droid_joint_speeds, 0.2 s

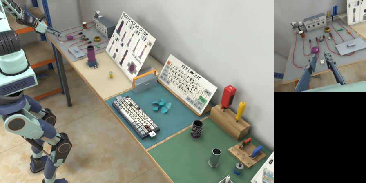R joints -87 55 -24 102 113 -31 138, 427 446 863, 76 -4 -64, -5 -100 0, 32. Torso joints 367. Base. Camera -103 -1329 1838, 43 63 -65, 83 -56 0

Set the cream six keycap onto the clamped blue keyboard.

[0.00, 0.23, 0.01, -0.13, -0.03, 0.04, 0.09, 0.77, 0.001, 0.000, 0.000, 0.00]
